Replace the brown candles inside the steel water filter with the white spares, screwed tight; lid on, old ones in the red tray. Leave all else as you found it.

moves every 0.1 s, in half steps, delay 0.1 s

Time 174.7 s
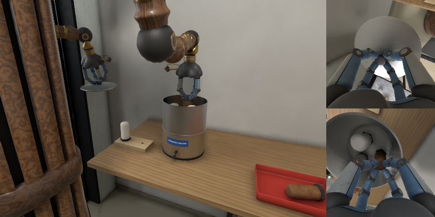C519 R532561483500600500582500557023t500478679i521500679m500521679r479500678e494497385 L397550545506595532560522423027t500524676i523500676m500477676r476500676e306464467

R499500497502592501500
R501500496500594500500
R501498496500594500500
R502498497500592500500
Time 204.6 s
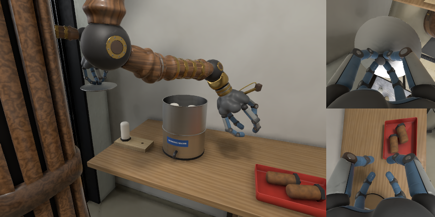C519 R584576426556583499422552465048t500464677i533500676m500532676r466500676e466499361 L396550545506595532560522423027t500524676i523500676m500477676r476500676e306464467

R456428552520504528500t500492503i512500505m500513505r489500505
R454426554519504529500t500495502i509500503
R452430554518504531500
R445438554516504530500
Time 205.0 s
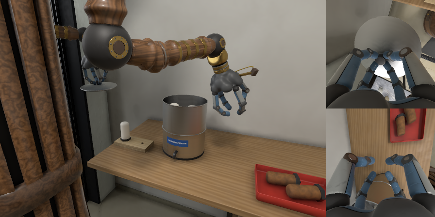C519 R573560439538592511412540475054t500462678i536500678m500536678r464500678e468499361 L397550545506595532560523423027t500524676i523500676m500477676r476500676e306464467

R437448554514504526500
R427462552511506524500
R418476551509508518500
R413488550508508513500
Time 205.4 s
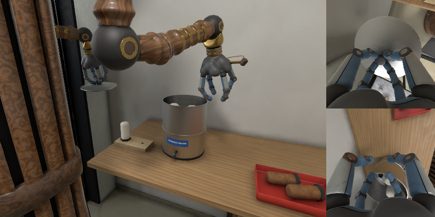C519 R556548453520596521404524483059t500460679i539500679m500539678r461500679e471500363 L397550545506595532560522423027t500524676i523500676m500477676r476500676e306464467

R411498547505506511500e484500502
R410500545505506511500
R411500544505508511500
R410498545505508511500
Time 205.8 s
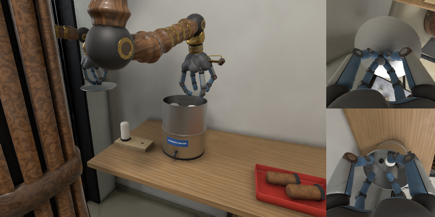C519 R538547463515596524402518489059t500460679i539500679m500539678r461500679e468500363 L396550545506595532560522423027t500524676i523500676m500477676r476500676e306464467

R410500545505506511500
R411500544506506509500
R411498544504506508500
R410498545503506509500
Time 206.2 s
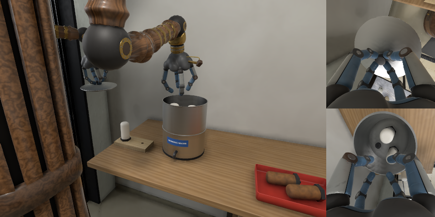C519 R514547475509596526401511496059t500460679i539500679m500539678r461500679e467499363 L397550545506595532560523423027t500524676i523500676m500477676r476500676e306464467

R410500545505508511500 Lt501478486r537499473
R411500544505508511500 Lt501478486
R410502541502506511500 Lt501478486
R408510537501506510500 Lt501478487
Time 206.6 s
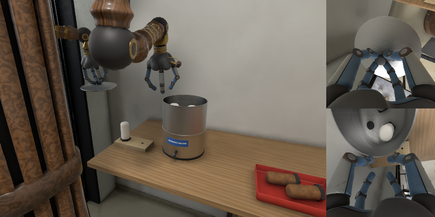C519 R496547485505596528400505502059t500460679i539500679m500539678r461500679e470500365 L396550545506595532560523423027t500524676i523500676m500477676r476500676e306464467

R410524531497508508500
R412540520493508507500
R420556509488508507500 Lt501478486
R427568497487508506500 Lt501478486
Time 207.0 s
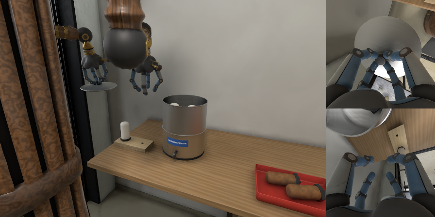C519 R476553492501597524400500508059t500460679i539500679m500539678r461500679e477500371 L396550545506594532560523423027t500524676i523500676m500477676r476500676e306464467

R432574491485508504500e537494542
R434576487483508503500e542490552
R437576487483508503500e540486563 Lt501478486
R436574488483508503500 Lt501478487
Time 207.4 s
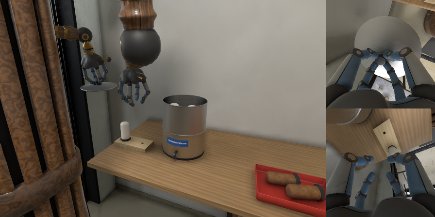C519 R457572490501599511401499516059t500460679i539500679m500539678r461500679e487498384 L396550545506594532560523423027t500524676i523500676m500477676r476500676e306464467

R445566489486508503500 Lt501478487
R458548491491506503500 Lt501478486
R476528493493502503500 Lt501478486
R491510496 Lt501478486
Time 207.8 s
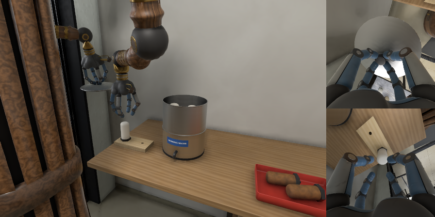C519 R447584489501600501402501521059t500460679i539500679m500540678r461500679e489495394 L397550545506595532560522423027t500524676i523500676m500477676r476500676e306464467

Lt501478486
Lt501478487
Lt501478487
R502508497t500504500i496500500m500496500r503500500 Lt501478486
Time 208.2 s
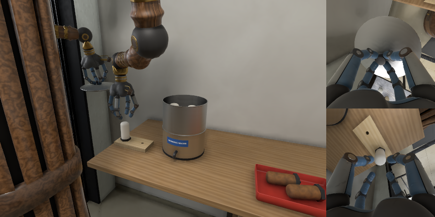C519 R446586489500600500402500521059t500460679i539500679m500540678r461500679e489495396 L396550545506594532560523423027t500524676i523500676m500477676r476500676e306464467

R502532497t500506498i492500497m500492497r509500497 Lt501478486
R502546497t500501500i499500500m500499500r501500500 Lt501478486
R502544497t500503499i497500499m500497499r504500499 Lt501478487r537498474
R502536497t500510496i487500495m500487495r513500495 Lt501478487
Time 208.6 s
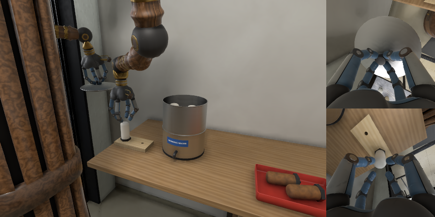C519 R446592488500600500402500521050t500465678i534500677m500534677r466500677e489494397 L396550545506595532560522423027t500524676i523500676m500477676r476500676e306464467

R501528496t500499500i500500501m500501500r500499500 Lt501478486
R501518496t500504499i493500498m500493498r507500498 Lt501478486
R499510494t500494503i508500504m500508504r491500504 Lt501478487
R500508493i507500503m500507504r490500505 Lt501478487
